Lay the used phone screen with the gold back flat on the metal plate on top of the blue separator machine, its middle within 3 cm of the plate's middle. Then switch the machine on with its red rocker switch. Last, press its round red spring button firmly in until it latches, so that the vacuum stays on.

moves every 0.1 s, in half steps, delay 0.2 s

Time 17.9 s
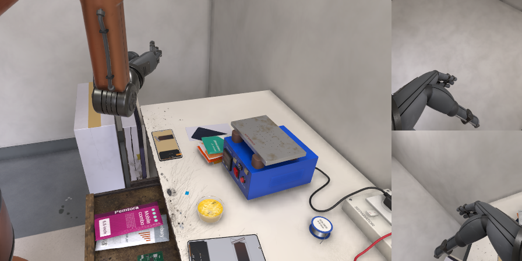C534 R465559437452491587588500548080t513490603i518589604m503590605r489590602e458491375 L315556466556497583581524446081t513510603i518411604m503411605r489410602e253522394

hold
Rm500499500
Ri498500500m500484499r500491501
Ri496500500m500463488r500464495
Ri496500500m501453468r502446473
Ri497500500m502464463r502456456
Rm501484473r502480460
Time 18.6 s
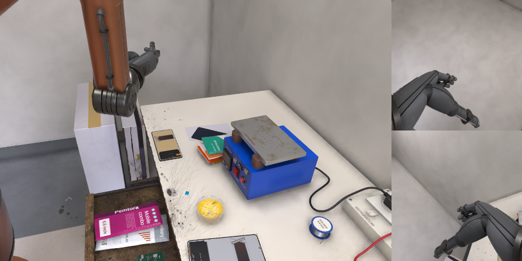C534 R465559437452491587588500548073t513490603i515589604m503562599r489566601e458491375 L315556466556496583581524446081t513510603i518411604m503411605r489410602e253522394

Rm501496488
Rm500498494r500500493
Rm500500496r500500497
R503506503493498501500m500500497
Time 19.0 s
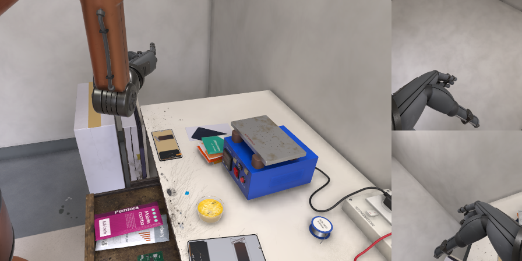C534 R465559437452491587588500548061t513489603i513589604m505537566r491534557e458491375 L315556466556496583581524446081t513510603i518411604m503411605r489410602e253522394

R509516509482492501500r500500499
R515522515473488501500
R519526517469488501500
R519530517464488502500
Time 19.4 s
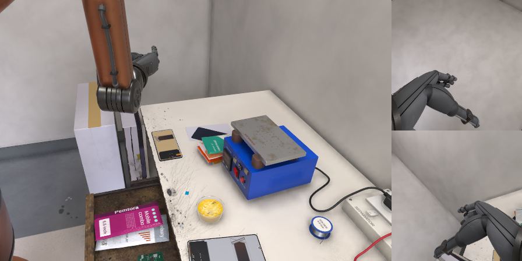C534 R466561439448499586586505552061t513489603i513589604m505537563r491534555e457490376 L315556466556496583581524446081t513510603i518411604m503411605r489410602e253522394

R518530519462488501500
R516532518462488501500
R517532516463490499500
R518532514463492499500
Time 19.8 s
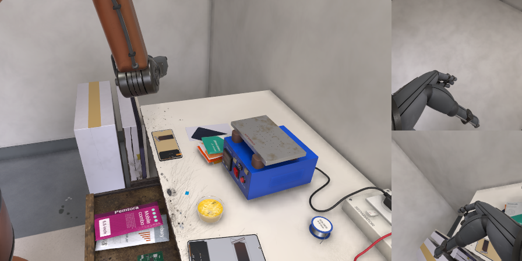C534 R470569443441520578580521556061t513489603i513589604m505537563r491534555e454486378 L315556466556497583581524446081t513510603i518411604m503411605r489410602e253522394

R516534514462492496500
R515536515463494495500
R515536515463496495500
R514538513461496494500
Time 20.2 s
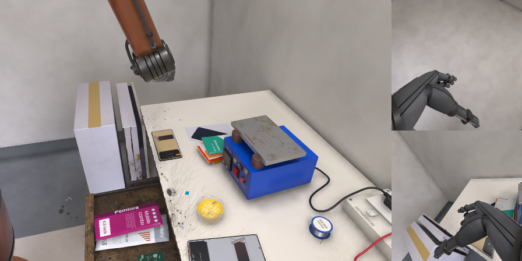C534 R473576445436538567577534554061t513489603i513589604m505537563r491534555e451484381 L315556466556497583581524446081t513510603i518411604m503411605r489410602e253522394

R512540512462498492500
R511544514464500488500
R512546512465502485500
R510550513467502481500
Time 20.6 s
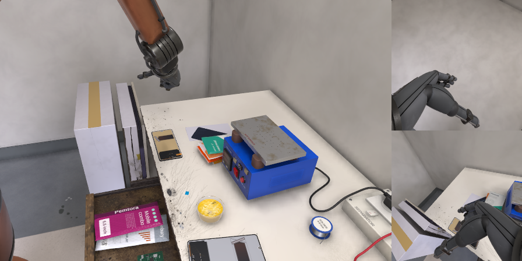C534 R476586448438561549578545543061t513489603i513589604m505537563r491534555e450485386 L315556466556497583581524446081t513510603i518411604m503411605r489410602e253522394

R508554512470502480500
R507562514471504476500
R504568515475504472500
R500568511482504472500
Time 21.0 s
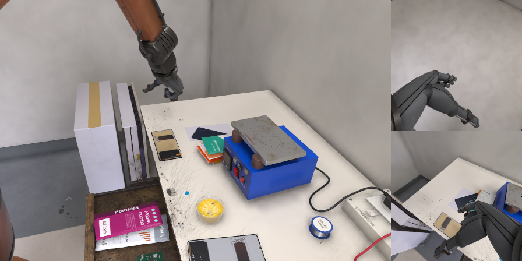C534 R479599451448579533585543531061t513489603i513589604m505537563r491534555e449488395 L315556466556497583581524446081t513510603i518411604m503411605r489410602e253522394

R498554505491502476500e553550469
R500542504496502479500
R499540508498500479500
R495556506503498477500
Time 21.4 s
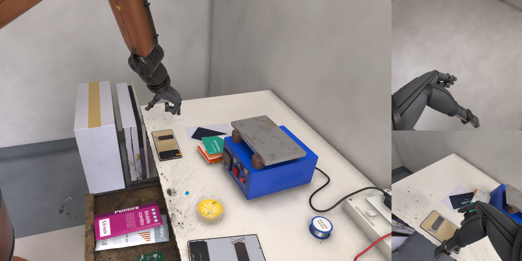C534 R480613452465591524593529525061t513489603i513589604m505537563r491534555e456498396 L315556466556497583581524446081t513510603i518411604m503411605r489410602e253522394

R491574505511498470500
R491572505517496472500
R491556505518494479500 L501498498
R493534501513496486500
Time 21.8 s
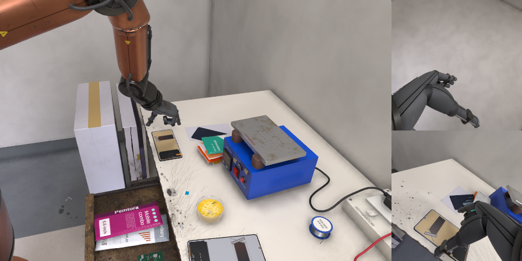C534 R479627454483594528596510526061t513489603i513589604m505537563r491534555e465513393 L315556466556497583581524446081t513510603i518411604m503411605r489410602e253522394

R496512498
hold
hold
hold
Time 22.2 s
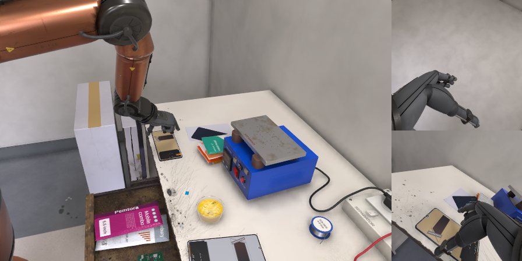C534 R478633454490593534596500529061t513489603i513589604m505537563r491534555e469525391 L315556466556497583581524446081t513510603i518411604m503411605r489410602e253522394

hold
R500502500
R500506500
R503510499
R503510499500502500500
R503510499
R502510501
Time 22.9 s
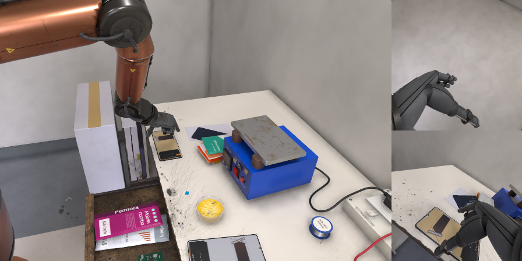C534 R478634454490593534596500529061t513489603i513589604m505537563r491534555e469526391 L315556466556497583581524446081t513510603i518411604m503411605r489410602e253522394

R500510500
R500508500e503516497
R502508501
R503510499
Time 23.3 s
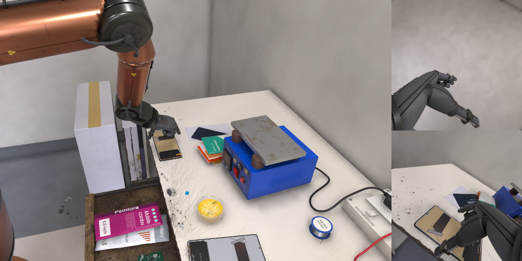C534 R478637454490593534596500528061t513489603i513589604m505537563r491534555e470529391 L315556466556497583581524446081t513510603i518411604m503411605r489410602e253522394

R501512498500502500500
R501508498
R500508500
R500510500
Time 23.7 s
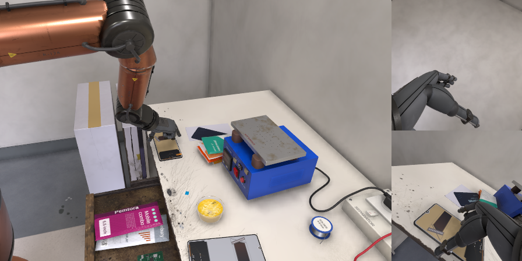C534 R479639454490593534596500527061t513489603i513589604m505537563r491534555e470531391 L315556466556497583581524446081t513510603i518411604m503411605r489410602e253522394

R500510500
R500510500
R500508500
R500508500
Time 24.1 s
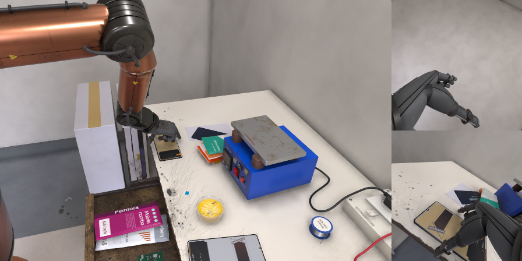C534 R479641454490593534596500527061t513489603i513589604m505537563r491534555e470533391 L315556466556497583581524446081t513510603i518411604m503411605r489410602e253522394

R500510500
R500498500
hold
hold
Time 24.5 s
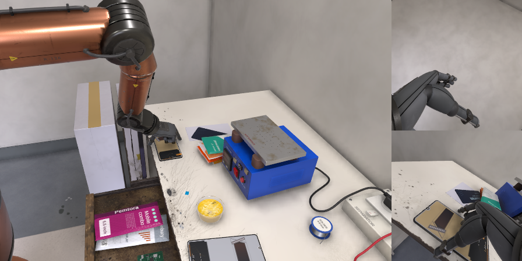C534 R479642454491593535596500527062t513488603i513589604m505537563r491534555e470535391 L315556465556496583581524446081t513510603i518411604m503411605r489410602e253522394

hold
hold
hold
Rt499505501i499496501
hold
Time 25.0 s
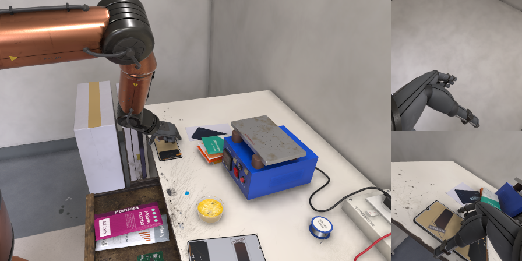C534 R479642454490593534596500527061t513489603i513589604m505537563r491534555e470534391 L315556466556497583581524446081t513510603i518411604m503411605r489410602e253522394

Ri500494501
Rt500508501i500493501
Ri500493501
Rt500502501i500493501
R501500498
Ri500494500
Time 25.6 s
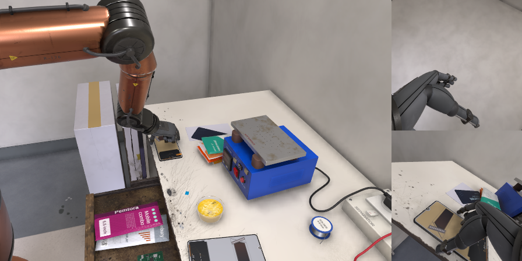C534 R479642454490593535596500527053t513494604i513583605m505537563r491534555e470534391 L315556466556496583581524446081t513510603i518411604m503411605r489410602e253522394

Rt500501500i500494500
hold
Ri500493500
R500500500t499500500
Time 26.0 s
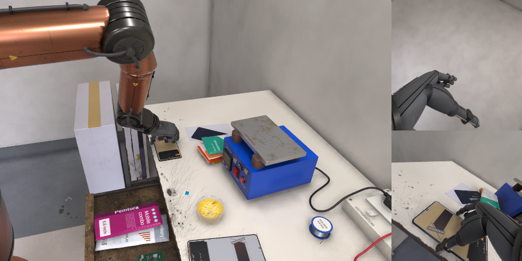C534 R479642454491593535596500527051t513494605i513578605m505537563r491534555e470534391 L315556466556496583581524446081t513510603i518411604m503411605r489410602e253522394

Rt499502500i499498500
Rt500510502i500493501m500500499r500500499
R498500499m500500498r500500498
Ri500491500m500500497
Ri500493500r500501498
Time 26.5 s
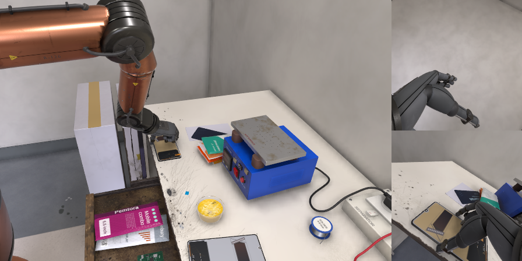C534 R479641454491593535596500527047t513496605i513574605m505537562r491534555e470534391 L315556466556496583581524446081t513510603i518411604m503411605r489410602e253522394

Rt500507501i500494500m500500498
Rt499509501i500493500m500500498r500501498
R500502500t499510501i500492500m500500498
Rt499509500i500491499m500500498r500500498
